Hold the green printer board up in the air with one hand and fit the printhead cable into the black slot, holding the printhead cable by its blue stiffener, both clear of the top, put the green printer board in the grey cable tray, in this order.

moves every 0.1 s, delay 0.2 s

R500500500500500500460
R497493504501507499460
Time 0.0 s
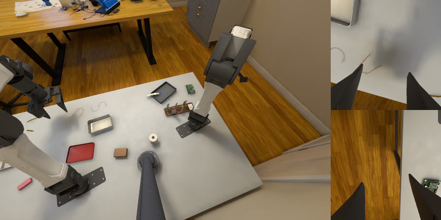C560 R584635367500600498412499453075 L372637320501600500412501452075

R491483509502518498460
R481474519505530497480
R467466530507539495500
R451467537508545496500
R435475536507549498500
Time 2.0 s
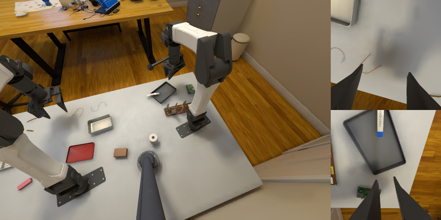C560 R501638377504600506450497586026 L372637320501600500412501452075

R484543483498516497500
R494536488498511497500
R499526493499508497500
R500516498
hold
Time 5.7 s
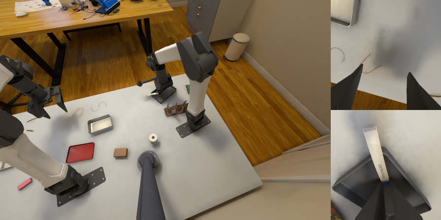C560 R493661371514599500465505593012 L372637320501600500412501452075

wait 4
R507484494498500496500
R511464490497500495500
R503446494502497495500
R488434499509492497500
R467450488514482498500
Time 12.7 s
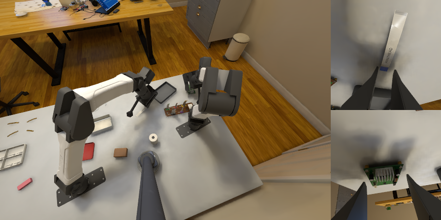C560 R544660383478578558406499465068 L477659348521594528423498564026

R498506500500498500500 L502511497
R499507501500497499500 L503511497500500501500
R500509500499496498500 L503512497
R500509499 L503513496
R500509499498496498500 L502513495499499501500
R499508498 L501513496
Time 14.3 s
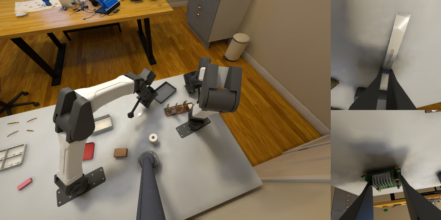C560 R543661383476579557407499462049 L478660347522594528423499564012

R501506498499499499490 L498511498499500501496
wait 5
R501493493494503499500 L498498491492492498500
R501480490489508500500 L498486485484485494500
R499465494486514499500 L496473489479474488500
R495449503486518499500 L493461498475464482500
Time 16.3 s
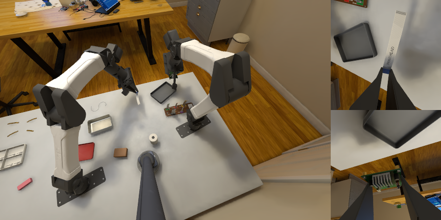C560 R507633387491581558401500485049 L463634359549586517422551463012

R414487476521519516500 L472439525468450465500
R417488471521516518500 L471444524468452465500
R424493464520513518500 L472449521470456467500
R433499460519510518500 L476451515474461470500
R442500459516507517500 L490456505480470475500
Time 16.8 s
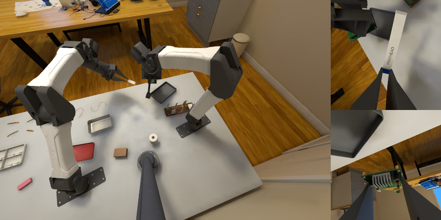C560 R479633375489571570401492493049 L451621368565573522472549418012

R452500461514505516500 L505462496486479481500
R463501466511503513500 L514471490491487488500
R472502473509502510500 L517480488495492494500
R482502483 L515487490
L512490493500497499500
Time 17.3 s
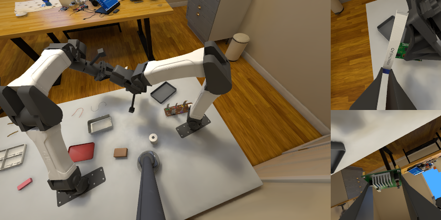C560 R462633359480560578403479491049 L449613367571566526503533406012

L506492496501498500500
hold
R498501502502502501500 L501491500
hold
hold
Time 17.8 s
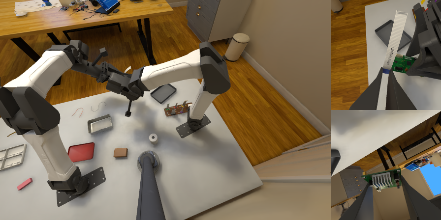C560 R460633357479557579403476491049 L452613365572565525505531405012

L506488499505500498500
L510487499506500496500
L513489498507500495500
L515491495507500495500
L516494493507500495500
L515496491507500495500
L514498489506500495500
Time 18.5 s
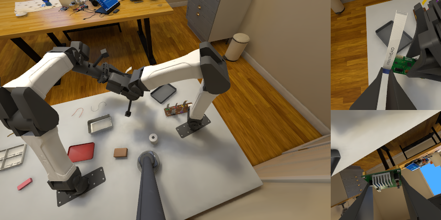C560 R460633357479557579403476491049 L453614365572564526506532405012

L513500488
L512500488
L512499488505501496500
L510496490504501496500
L509494491
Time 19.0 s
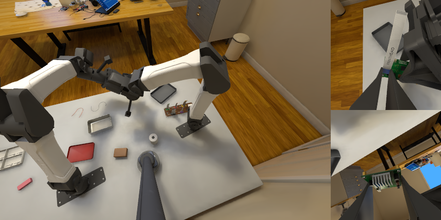C560 R460633357479557579403476491049 L457619361574562527507533406012

hold
hold
hold
hold
R498504499499501501500 L501494499504501502500
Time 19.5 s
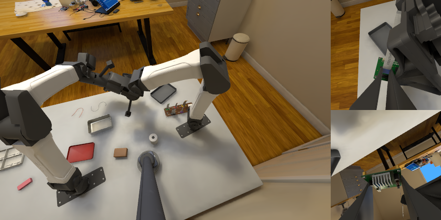C560 R460633357479557579403476491049 L458621359575561527507533406012

R498506496497500502500 L499499500504500505500
R497507496 L498501500505501506500
R497507496496500502500 L497502501506501507500
hold
R498506496497501502500 L498500500505501506500
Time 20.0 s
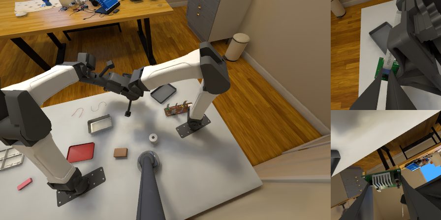C560 R460634357478557579403475492049 L458622360573562528507535407012

hold
hold
hold
hold
R499505498498500501500 L501496497502501502500
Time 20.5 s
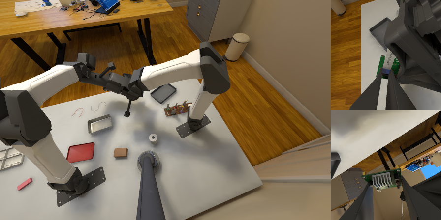C560 R460634356478558578404474493049 L457623360571564530505537407012

R499505498498501502500 L501497495501502502500
L501497494
hold
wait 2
L501497496
hold
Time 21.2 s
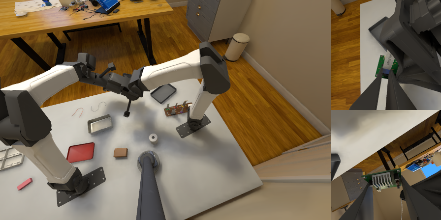C560 R459634356478558578404472494049 L457623359571564529504537407012

hold
R498504499499499501500 L499498498500499502500
R496503500500499500500 L498500500499497503500
R495502500500498501500 L497501501498496503500
R494502500 L497501501498496504500
R494502500 L497500501
R494501500
L498500500499497503500
R495502500500499501500
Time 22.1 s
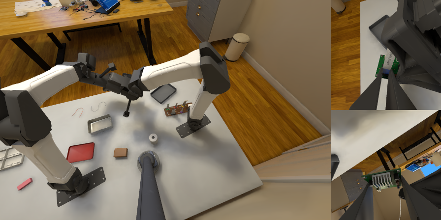C560 R459634356477558578404472493049 L457624360570565529505536407012

hold
L498499500
R496501501
R502502502501501499500 L501495497500500500500
R507503503502502497500 L504491495500501497500
R509503503502503497500 L505490494500502496500
L505489494
R509504504
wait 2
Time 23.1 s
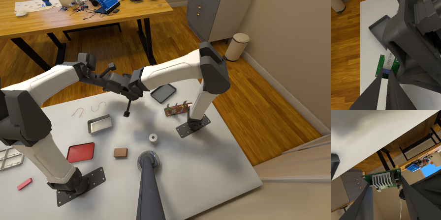C560 R460634357478558578404473493049 L457623359571565529505536407012

L504492496500501497500
L503492496
hold
R505503502 L503493496500501498500
R502502502501502500500 L500496497501500501500
R498500503501502502500 L498500498502500504500
R497500503501502503500 L498500499
L497501499
hold
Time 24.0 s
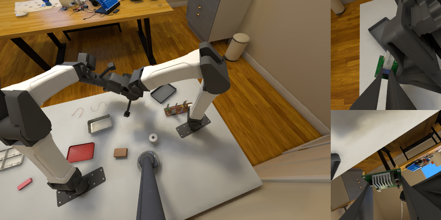C560 R460634357478558579404473494049 L457623359571564529505536407012

hold
L499498498
hold
L499499498501500503500
R497499503502502503500 L498500499501499504500
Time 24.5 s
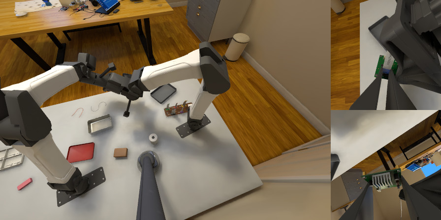C560 R459634357478558578404472494049 L457624359570565529505537407012

R496499503 L496502500501498505500
L496502501
R495498504502502504500
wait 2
R493488508505503507500 L490515503500496510500
R491478511507505511500 L483529505498494514500
R489469513509507514500 L477540505496493518500
R488462516511508516500 L472550504494492521500
R487456517513509518500 L468557503493491523500
R487451519514510520500 L464564502491490525500
R486446521515511521500 L460570501489489528500
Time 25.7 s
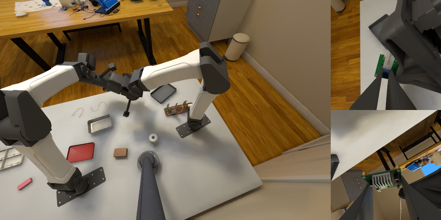C560 R459633357477558579404471494049 L456625360568567530505537407012

R486442522516511523500 L456576501487488529500
R486440523516511523500 L455578500486488530500
R486440523 L455579500
R486440523516511523500 L455579499
L455578499485487529500
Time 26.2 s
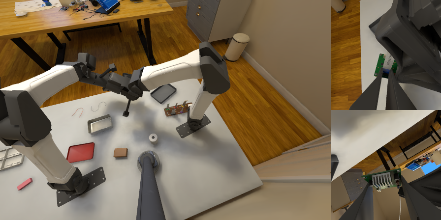C560 R459633357477557579405470494049 L455625360567568531504538408012

L456578499
R486440522
R486441522516511522500 L457576499485487528500
R488447520515509519500 L460570498483486525500
R489453519515508515500 L464563497482485521500
R490457518514507514500 L467559497481485519500
R490459518514506512500 L469556497481484518500
L470555497481485517500
R490458518 L469556497482485518500
R490451520515508516500 L464564498483486522500
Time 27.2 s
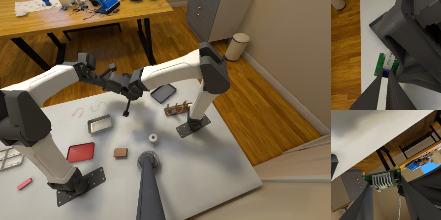C560 R459633357477557579405471493049 L455625360567568531506536407012

R489443522516511520500 L458573499484486526500
R488438523517512523500 L453580498484487529500
R488433524518513525500 L449586497483487532500
R487429525518514526500 L446590496482487533500
R487426526519514527500 L444594495481486535500
R487423526520515528500 L442596494481486536500
R487422527 L440598494480485536500
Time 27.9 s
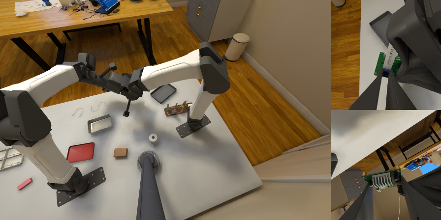C560 R459633357477556579405471493049 L455626361566569530508534406012

L440598493
R487422527520515528500
hold
hold
R488442522516511522500 L459570496486489526500
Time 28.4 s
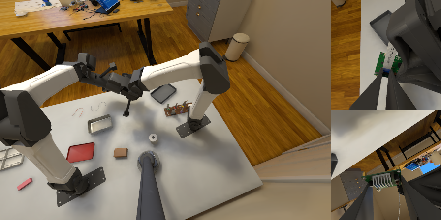C560 R459633357477557579404472493049 L456625360567568530507535407012

R490461517511508515500 L476543499492493517500
R494478512507505509500 L489520499498497509500
R497494507503503504500 L501500499503501502500
R500505503500502500500 L509484497506504497500
R503514499498500498500 L514472496509506494500
R503515498498500497500 L515471496509507493500
R503515498 L513472497
hold
L512473497509505494500
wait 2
R502510499498500498500 L509481498506504496510
R501507499498500499500 L506487498504502498506
R500506499 L505489498504502499500
R500504500 L504492497
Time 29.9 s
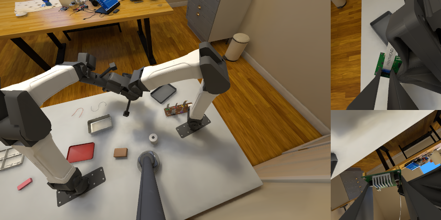C560 R459634357478557579404472493049 L456624361568566531507536407018

R500504500499500500500 L503493494501502501500
L501493490500503501500
L494487486499504501500
R501504500 L484479482500505502500
R504506499498501499500 L471472480502506505500
R510508500497504497500 L460467478505507508500
R519510505494509496500 L446468482510507515500
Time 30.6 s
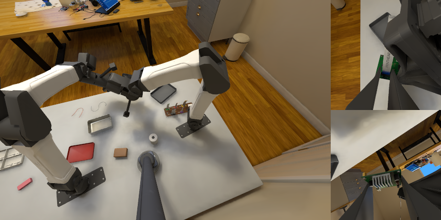C560 R459634357477558578404472492049 L455624360568567529505536407018

R530513512490516494500 L435476487514506521500
R543515521486524492500 L432494492514507525500
R554516527483532491500 L434515494511508527500
R563515530482538491500 L444531494507508525500
R570516530481542492500 L455538492504508522500
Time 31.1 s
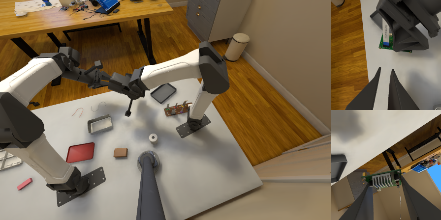C560 R467637361492564576403477508049 L436618357557575534495545411018

R573517526482544492500 L467537493502508517500
R572519522483543493500 L478534493499506513500
R566523515486539493500 L486530494
R557527508488533494500
R544528503491525495500 L493518498
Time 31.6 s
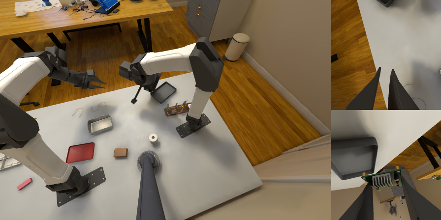C560 R487642372526574562414489549049 L425625355546582535482547414018

R531528499493517496500
R521525495
hold
hold
hold
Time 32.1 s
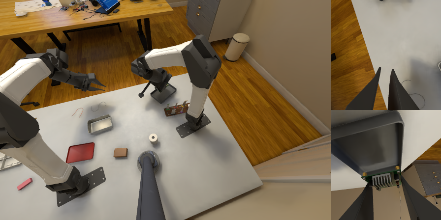C560 R500649374543577547428498569049 L424627355544583534479546414018

R498512500500503502500
R496516502501503503500
R495523501
R496528499500503503500
R498530497
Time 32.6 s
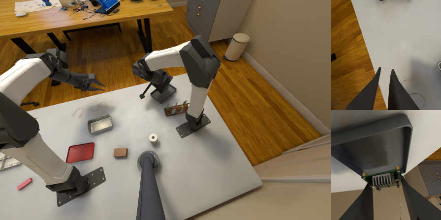C560 R500651374543577547429497570049 L424627355544583534479546414018

R499531496499502501500
R501529496
R501527496499502500500
R502523496499501500500
R502519496498501500500
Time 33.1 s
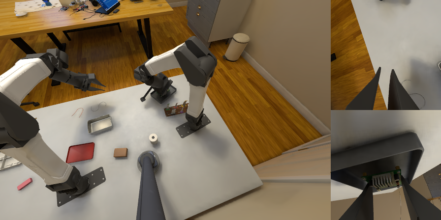C560 R501659373544577546430498571049 L424627355544583534479546414018

hold
hold
R500508498499501500510
R500505498
R505503493497502499500
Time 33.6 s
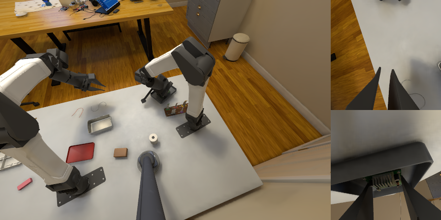C560 R501661373544577546430498571058 L424627355544583534479546414018

R509501490496503497500
R507489486496504497500
R503475482496505498500
R495461479496504499500
R482449479498502501500
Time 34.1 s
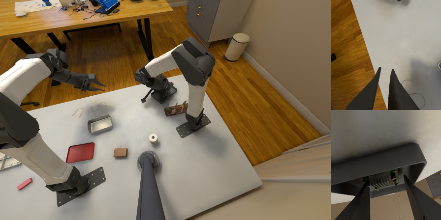C560 R503660371547577543431502573059 L424627355544583534479546414018

R470443481500500504500
R466445480501499504500
R469450480500499504500
R473455481500499503500
R478464484500500503500
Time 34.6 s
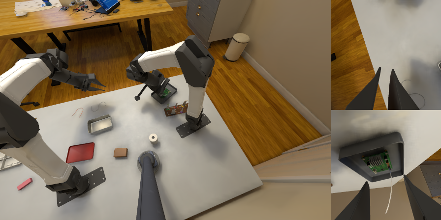C560 R492645367543578545430497571059 L424627355544583534479546414018

R483472487500500503500
R489483490
R494491493
hold
hold
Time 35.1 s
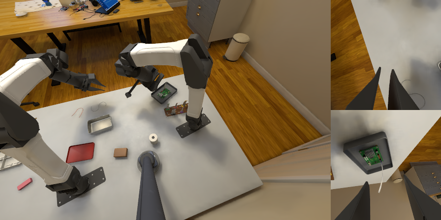C560 R486635364538579548428493569059 L424627355544583534479546414018

hold
hold
hold
hold
hold
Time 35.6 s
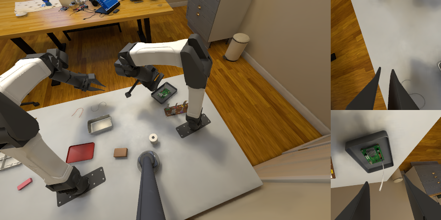C560 R487634364539579547429494570059 L424627355544583534479546414018

hold
hold
hold
hold
hold
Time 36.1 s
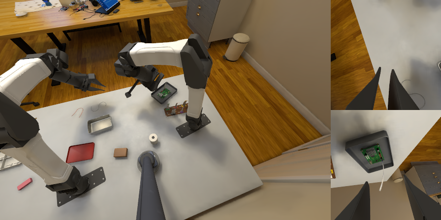C560 R487634364539579547429494570059 L424627355544583534479546414018

done
